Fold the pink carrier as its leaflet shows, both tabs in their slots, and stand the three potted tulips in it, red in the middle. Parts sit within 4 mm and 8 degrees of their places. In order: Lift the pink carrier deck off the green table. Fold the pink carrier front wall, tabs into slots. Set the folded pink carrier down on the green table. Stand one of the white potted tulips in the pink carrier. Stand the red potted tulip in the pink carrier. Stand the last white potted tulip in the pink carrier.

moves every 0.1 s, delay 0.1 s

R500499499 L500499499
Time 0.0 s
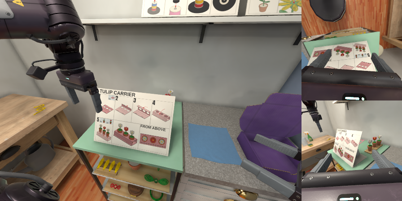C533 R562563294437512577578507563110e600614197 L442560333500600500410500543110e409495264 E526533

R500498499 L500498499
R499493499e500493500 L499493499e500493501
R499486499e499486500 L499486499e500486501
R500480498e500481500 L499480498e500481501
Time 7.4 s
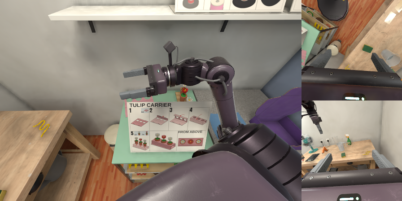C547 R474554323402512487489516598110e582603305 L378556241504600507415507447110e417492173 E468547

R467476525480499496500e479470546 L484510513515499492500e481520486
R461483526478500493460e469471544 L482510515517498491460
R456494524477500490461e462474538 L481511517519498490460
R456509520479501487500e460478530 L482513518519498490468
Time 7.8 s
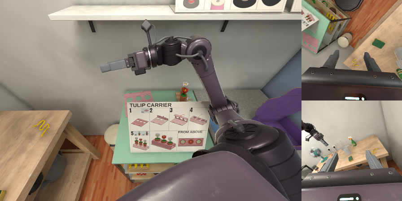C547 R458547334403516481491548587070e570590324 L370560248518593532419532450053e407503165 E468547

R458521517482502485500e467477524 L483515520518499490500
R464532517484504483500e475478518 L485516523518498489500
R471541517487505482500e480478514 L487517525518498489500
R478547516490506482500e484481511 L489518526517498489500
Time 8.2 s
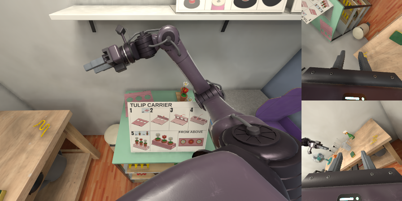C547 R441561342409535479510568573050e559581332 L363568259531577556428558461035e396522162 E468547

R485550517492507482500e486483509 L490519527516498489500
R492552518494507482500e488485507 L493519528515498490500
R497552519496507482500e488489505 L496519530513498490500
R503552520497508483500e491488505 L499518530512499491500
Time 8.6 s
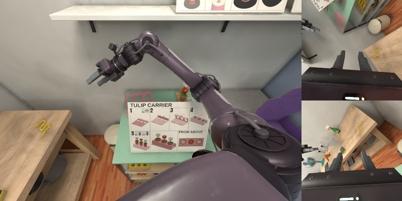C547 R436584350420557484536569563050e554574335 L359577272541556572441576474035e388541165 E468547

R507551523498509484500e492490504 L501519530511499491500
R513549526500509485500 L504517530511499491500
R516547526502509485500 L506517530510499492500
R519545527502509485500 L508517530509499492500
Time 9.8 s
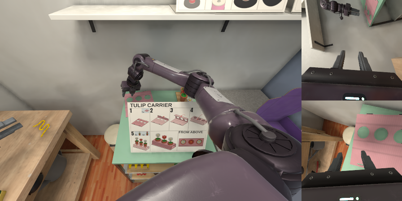C547 R464638391469593519590522538050e547571336 L371597313554510584472596506035e382578190 E468547

R539520537508511490500 L520506524504501496500
R538517534507510491500 L518504521503501496500
R534515531507509492500 L516503518503501497500
R527512525506507493500 L512504514503501498500
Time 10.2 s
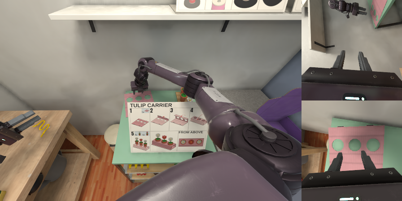C547 R479647406486593533597506525050e546571336 L378600323556503583478597512035e383585198 E468547

R519508517504505495500 L509503511502500498500
R511504508503503497500 L506501506
hold
L501498498500500500500
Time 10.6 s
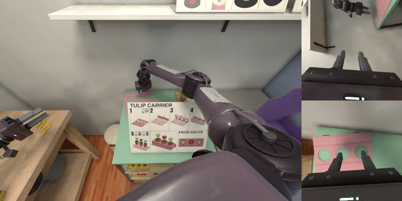C547 R484650411492593537598500521050e545572336 L380601327556500583480597514035e384587201 E468547

hold
R501499499
hold
L502499499
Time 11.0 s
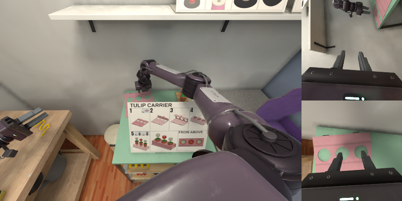C547 R484649411492593537598500521050e545572336 L380601327556500583480597513035e384587201 E468547

L503498498
hold
L501499498
hold
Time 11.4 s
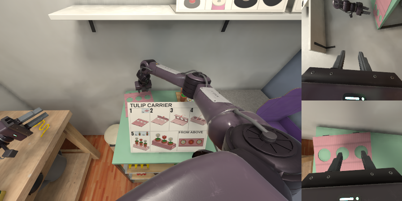C547 R484649411492593537598500521050e545572336 L380601327556500583480597513035e384587201 E468547

hold
R500510500
R499521500
R499527500
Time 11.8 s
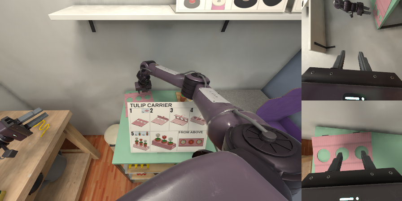C547 R484654412493593537598500521050e543573335 L380601327556500583480597513035e384587201 E468547

R499527501499500501500
R500523501
R500518500
R501512499
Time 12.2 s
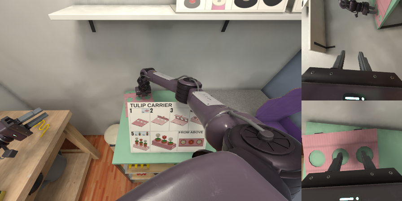C547 R483665413492593536598500521050e537577333 L380601327556500583480597513035e384587201 E468547

R501508499
hold
hold
hold
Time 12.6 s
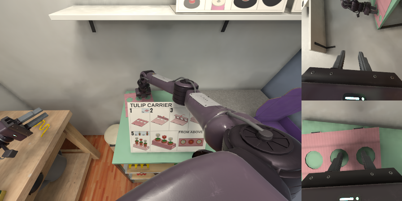C547 R483667413492593536598500521050e535578333 L380601327556500583480597514035e384587201 E468547

R502501498500500500463
hold
hold
hold
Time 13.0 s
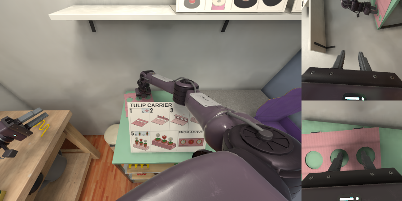C547 R484667413492593536598500520035e536578333 L380601327556500583480597514035e384587201 E468547

R500501498
hold
hold
hold
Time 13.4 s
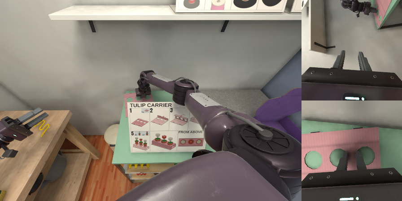C547 R483667413492593536598500521021e535578333 L380601327556500583480597514035e384587201 E468547

R501501498500500500490
hold
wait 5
R497489497500498501500
R493475495501496501500
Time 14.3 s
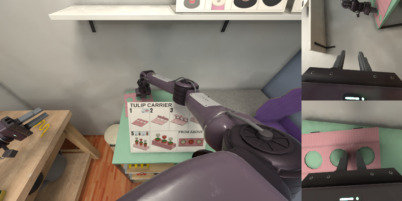C547 R483667413492593536598500521021e537578334 L380601327556500583480597513035e384587201 E468547

R486461493501495501500
R479455488502493501500
R472455484502491502500
R470458483502491502500
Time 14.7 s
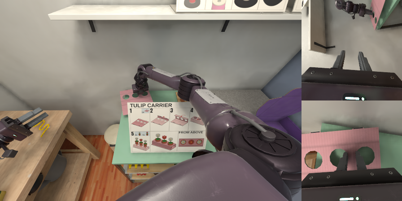C547 R475650409487592538595501530021e542572336 L380601326556500583480597513035e384587201 E468547

R468461482502491502500
R467463481502490502500e489493501
R466464479503490502500
R466466476503490502500
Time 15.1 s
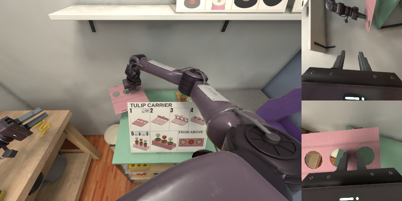C547 R460633401478590538590503544021e540568337 L380601327556500583480597513035e384587201 E468547

R466466475503489502500
R466469473502489502500
R465471471502490502500
R465473469503490502500
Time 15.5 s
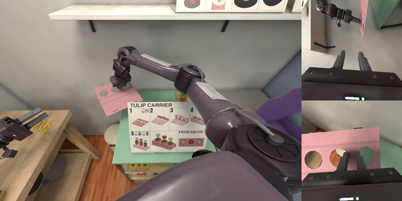C547 R444619390470587538581503558021e534563337 L380601327556500583480597514035e384587201 E468547

R465475467503489502500
R467478465503489502500
R468480462503488502500
R470483460503488502500
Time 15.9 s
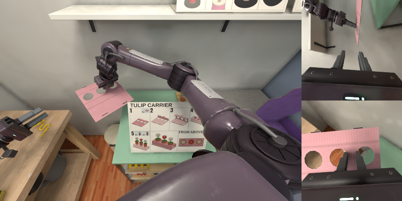C547 R429608375461584537570502571021e527561336 L380601327556500583480597514035e384587201 E468547

R473488462502490502500
R478492465502491502500
R485495472502493502500
R491497481501495501500
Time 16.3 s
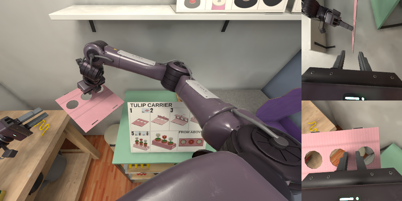C547 R417604360453582533559500581021e523560334 L380601327556500583480597514035e384587201 E468547

R497498491
R500499497
R502499499500500501500
R502499499
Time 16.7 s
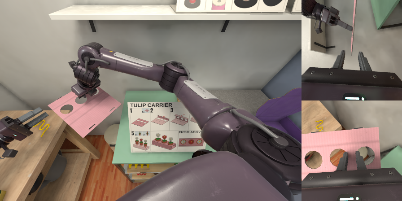C547 R415603356452582532556500583021e522560334 L380601327556500583480597513035e384587201 E468547

hold
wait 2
R502499499
R503498499
hold
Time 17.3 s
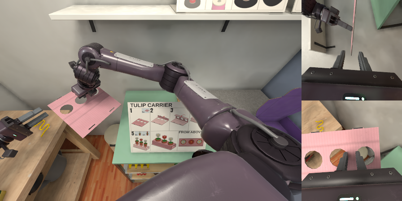C547 R415603356452581532556501583021e522561334 L380601327556500583480597513035e384587201 E468547

hold
hold
L507498507
L513498515
L519498522
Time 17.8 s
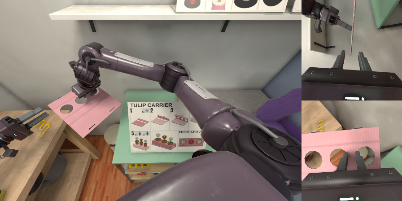C547 R415603356452581532556501583021e522561334 L382600329556500583480597514035e385588204 E468547

L521499526499500500500
L520499526
L518499523
L514499517
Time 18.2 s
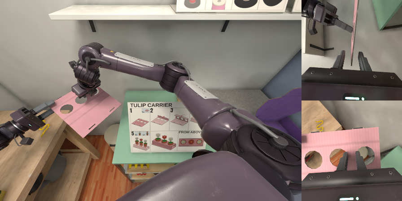C547 R415603356452581532556501583021e522561334 L390600340556501583480597513035e386590212 E468547

L510499512
L507498506
L504499501
hold
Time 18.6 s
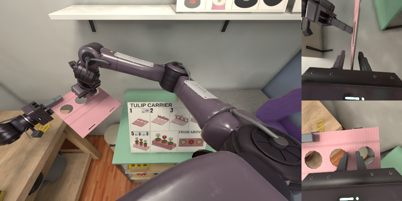C547 R415603356452581532556501583021e522560334 L393600345556500583480597513035e387591215 E468547

hold
L501499499500500500464
hold
L502499499
hold
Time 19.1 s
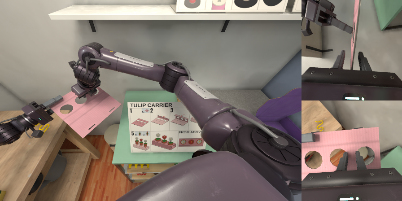C547 R415603356452581532556501583021e522560334 L393600345556500583480597513035e387591215 E468547

hold
hold
hold
hold
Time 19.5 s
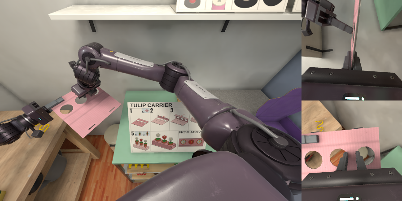C547 R415603356452581532556501583021e522560334 L393600345556500583480597513003e387591215 E468547

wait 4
L503498499
hold
hold
R502500499
hold
R501500499500500500517
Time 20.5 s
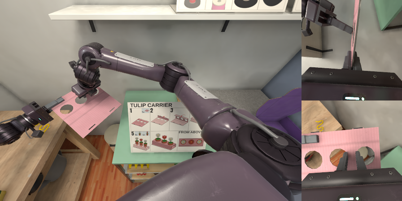C547 R415603356451581532556501583021e522561334 L393600345556501583480597513002e387591215 E468547

hold
hold
hold
hold
hold
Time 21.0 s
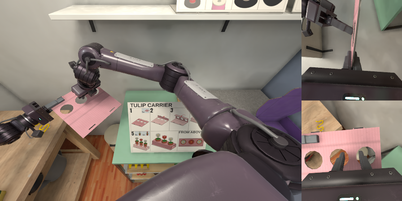C547 R415603356452581532556501583038e522561334 L393600345556501583480597513002e387591215 E468547

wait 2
R503497499
R508488498498499501500
R515481497495498503500e516492506
R524486498488495507500e533497509
R530496500481492511500
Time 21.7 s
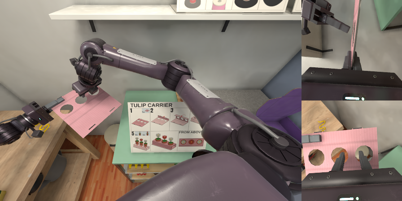C547 R419598355448581526554507584038e531559337 L393600345556500583480597513002e387591215 E468547

R532501502477491512500
R531502502476490512500
R530502501476490513500
R530502500477490513500
